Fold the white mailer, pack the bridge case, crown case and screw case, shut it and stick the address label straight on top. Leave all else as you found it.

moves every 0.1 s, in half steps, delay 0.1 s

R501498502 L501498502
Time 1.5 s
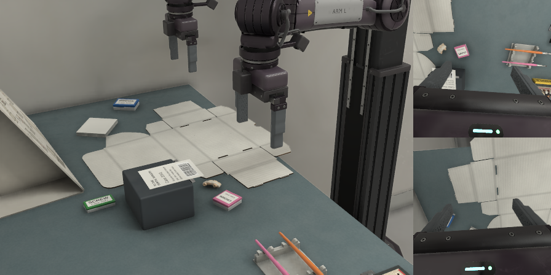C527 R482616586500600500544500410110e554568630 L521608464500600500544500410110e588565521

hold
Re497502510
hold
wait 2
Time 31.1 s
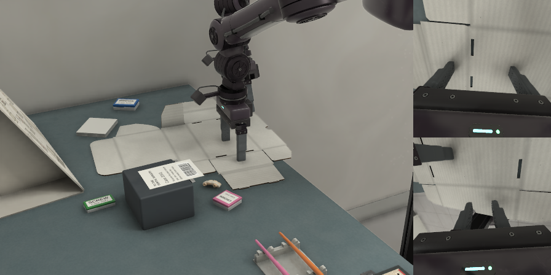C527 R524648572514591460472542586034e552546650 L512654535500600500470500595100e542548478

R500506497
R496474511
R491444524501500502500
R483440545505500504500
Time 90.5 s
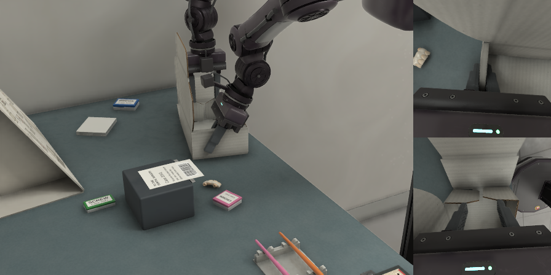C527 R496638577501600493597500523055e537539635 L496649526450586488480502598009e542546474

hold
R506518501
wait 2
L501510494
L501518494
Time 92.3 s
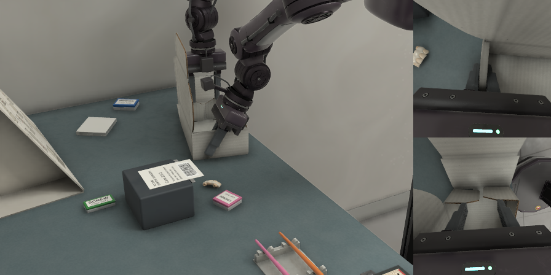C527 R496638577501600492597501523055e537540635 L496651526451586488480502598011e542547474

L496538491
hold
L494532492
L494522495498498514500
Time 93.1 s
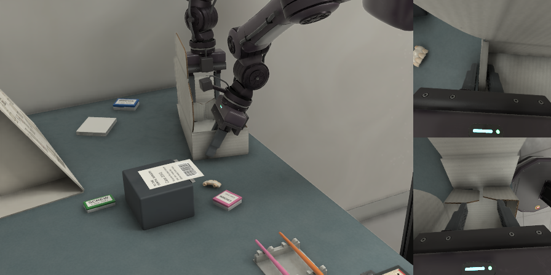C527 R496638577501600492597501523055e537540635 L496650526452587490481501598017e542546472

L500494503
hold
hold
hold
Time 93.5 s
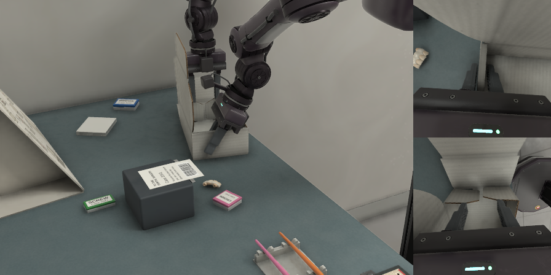C527 R496638577501600492597501523055e538539635 L496650526449586490481500598017e542546472

hold
L500502497
L502502496
hold
hold
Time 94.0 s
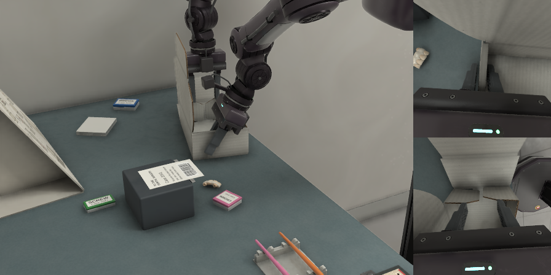C527 R496638577501600492597501523055e538539635 L496650526449586490481500598017e542546472

hold
R505504504 L500508500500500500489
R505488506500502500500 L500514500
R501460512500498503500 L502512499
R499436518499490506494e516464525 L502510496501500502500
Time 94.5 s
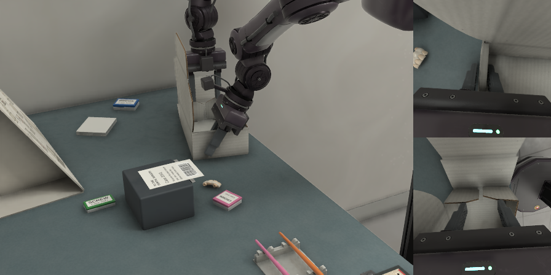C527 R496636579501600492597501523056e539538638 L496651526450586491482500598017e542547472

R496430528500472513500
R493436538499456518500
R490446544497444522500
R487452547498436524500
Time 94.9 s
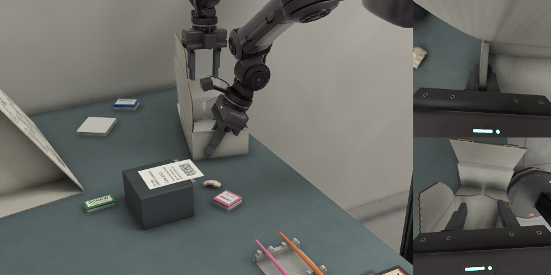C527 R495622586492599490588511546050e547530648 L496651526451587491482500598009e542546472

R486462548502434526500
R484472549503434528500
R481482549507434527500
R480492550510436527500
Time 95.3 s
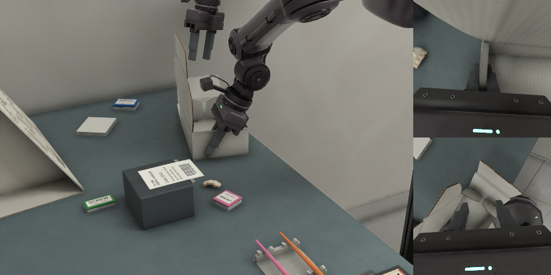C527 R491614597479596484551525582050e560529657 L496651526451587491482500598009e542546472

R478500551514436529500
R476508552514436529500
R476520548515440527500
R476528542515450524500
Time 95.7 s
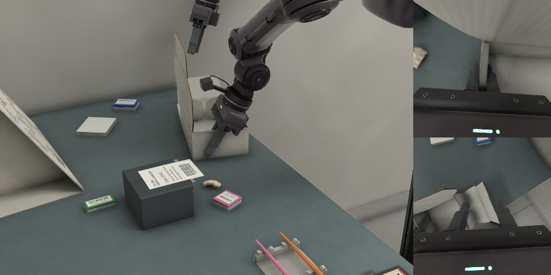C527 R486615609467593481502521598050e569530662 L496651526451587491482500598009e542546472

R480528530511464519500
R489522518507476512500
R496510508503488508500
R501504502
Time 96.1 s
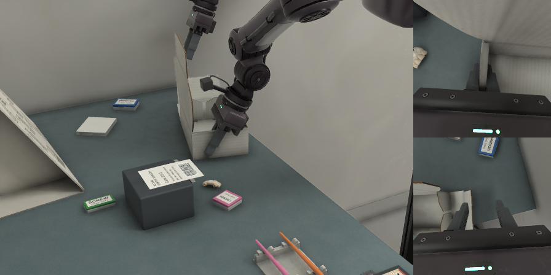C527 R482621615461590479476512596050e571531663 L496651526451587491482500598009e542546472

hold
R500498497
hold
hold
R500498497
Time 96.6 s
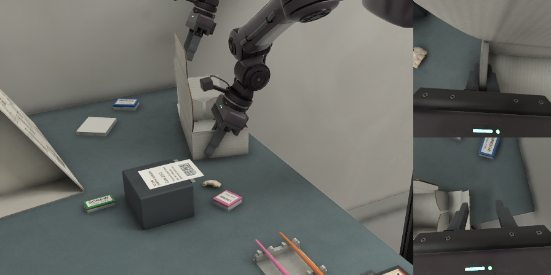C527 R482621615461590479475512596050e571532663 L496651526451587491482500598009e542546472

R501498494
hold
hold
hold
R494544512 L500512497
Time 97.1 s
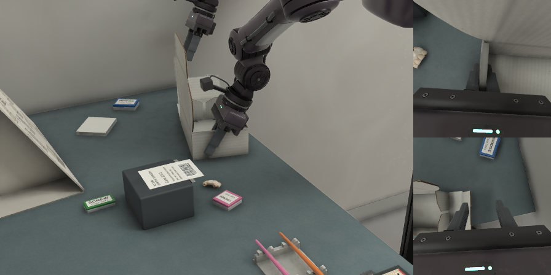C527 R482621615461590479475512596050e571532663 L496651526451587491482500598009e542546472

R488588521502502499500 L500516497
R494590512 L500518497
R501568492
R508540467496498501500
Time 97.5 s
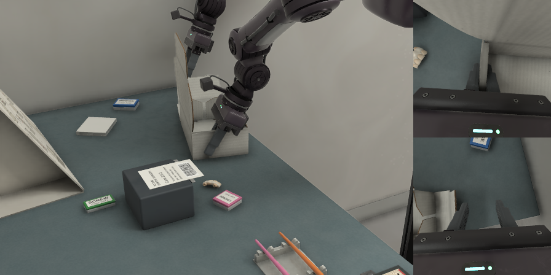C527 R481638617461590479476512596050e564536660 L496651526451587491482500598009e542546472

R512512446492498499500
R514488435492498499500
R513474431492496499500
R513464431490494497500
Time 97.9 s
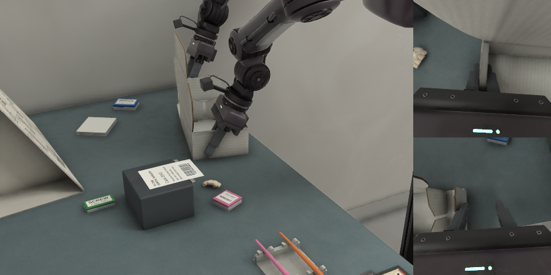C527 R483637604462589473474518595049e563537659 L496651526451587491482500598009e542546472

R514462428486492495500e488490494
R516474424485492496500
R517488423485492496500
R517504425490494497500
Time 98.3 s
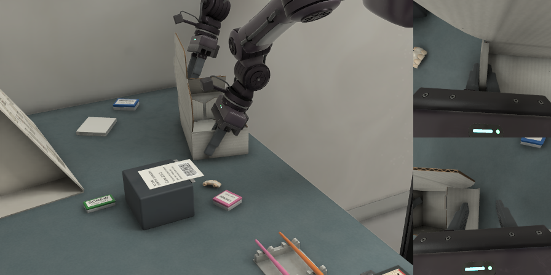C527 R486631588467586461470529591050e560536657 L496651526451587491482500598009e542546472

R515514432497498500500
R511522444503502500500
R509528458508504501500
R505532476521508505500
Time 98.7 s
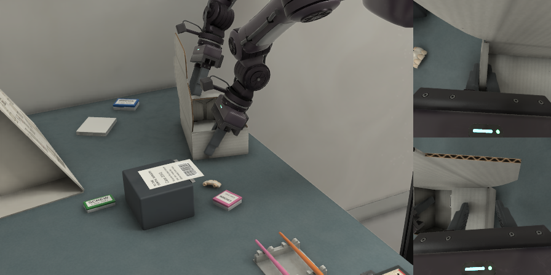C527 R488635576466586463470528591049e554539652 L496651526451587491482500598009e542546472

R502536493532514506500
R500538500532516506500e454510454
R498538501529514506476
R493536500520510510500
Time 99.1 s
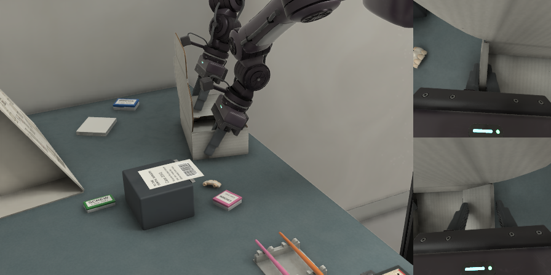C527 R488643575460590486479506598050e545542643 L496651526451587491482500598009e542546472

R490534500511506514500
R493526508503502515500
R496518505498500511500
R500518507498500507500
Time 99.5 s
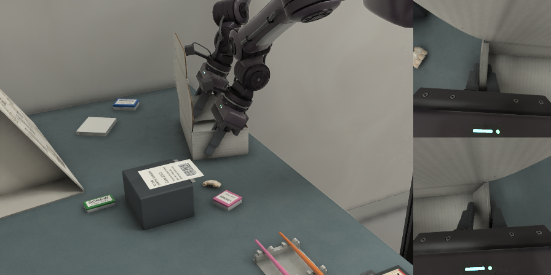C527 R487648576450586491482500598027e544545642 L496651526451587491481500598009e542546472

R498512511500500503474
R498506511
hold
hold
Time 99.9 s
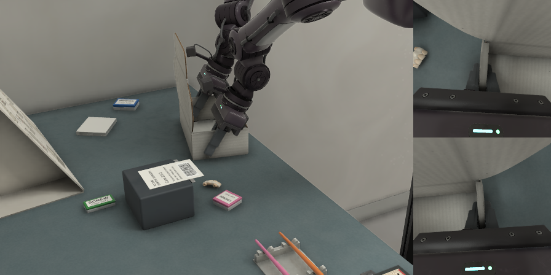C527 R486649578450586491482500598009e545545643 L496651526451587491481500598009e542546472

hold
R501506494500500503505
hold
hold
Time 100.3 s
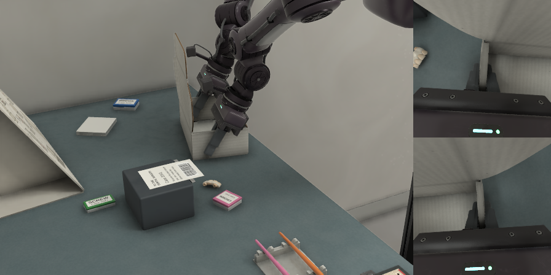C527 R486649578450586491482499598009e545545643 L496651526451587491481500598009e542546472

hold
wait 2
R500502500501500502493
hold
R499502498498500501494
